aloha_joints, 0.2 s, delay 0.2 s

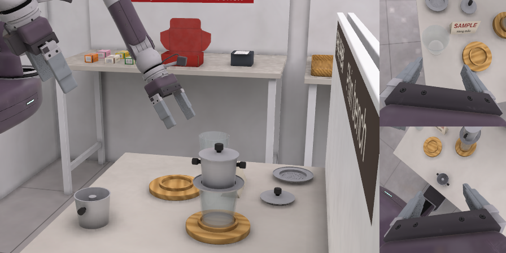R joints 2 -19 13 138 35 37 105, 311 -119 328, 27 34 -90, 73 -69 -5, 94. L joints 33 6 65 83 84 26 50, 455 328 135, 53 -18 -83, -33 -95 -1, 94. Torso joints 792. Base. Camera 739 -1030 521, -18 94 -28, 98 19 0
[0.572, 0.109, 1.138, 1.445, 1.459, 0.451, 0.879, 1.00, 0.036, -0.330, 0.222, 2.415, 0.619, 0.654, 1.838, 1.00, 0.792, 0.000, 0.000, 0.000]

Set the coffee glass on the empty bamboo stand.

[0.579, 0.085, 1.151, 1.457, 1.467, 0.455, 0.864, 1.00, 0.042, -0.350, 0.219, 2.432, 0.618, 0.659, 1.834, 1.00, 0.792, 0.055, 0.010, 0.000]
